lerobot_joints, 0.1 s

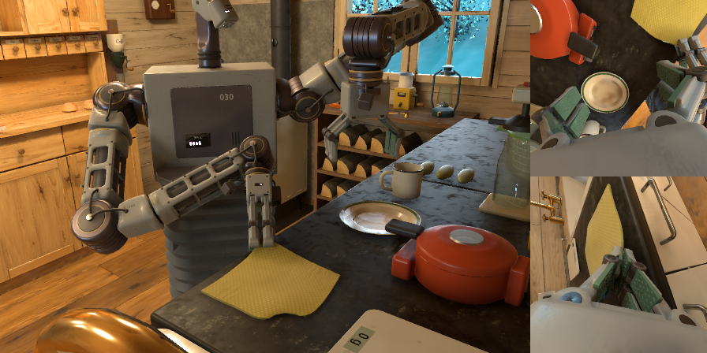R joints 49 8 -78 121 -6 -115 169, 454 87 930, 82 -6 -57, -57 5 -82, 3. L joints -17 126 32 116 126 -84 40, 458 295 1106, 0 0 -100, 0 -100 0, 112. Torso joints 279. Camera 1309 7 1383, -94 10 -34, 12 99 -3
{"right_j1.pos": 48.5, "right_j2.pos": 7.9, "right_j3.pos": -78.4, "right_j4.pos": 120.8, "right_j5.pos": -6.3, "right_j6.pos": -115.2, "right_j7.pos": 168.8, "right_grip.pos": 3, "left_j1.pos": -16.5, "left_j2.pos": 126.4, "left_j3.pos": 32.2, "left_j4.pos": 116.0, "left_j5.pos": 126.0, "left_j6.pos": -84.4, "left_j7.pos": 39.8, "left_grip.pos": 100, "t1.pos": 279.2}

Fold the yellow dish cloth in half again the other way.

{"right_j1.pos": 41.6, "right_j2.pos": 6.2, "right_j3.pos": -77.5, "right_j4.pos": 122.0, "right_j5.pos": -17.0, "right_j6.pos": -115.0, "right_j7.pos": 163.3, "right_grip.pos": 0, "left_j1.pos": -16.5, "left_j2.pos": 126.4, "left_j3.pos": 32.1, "left_j4.pos": 116.1, "left_j5.pos": 125.9, "left_j6.pos": -84.3, "left_j7.pos": 39.9, "left_grip.pos": 100, "t1.pos": 280.2}
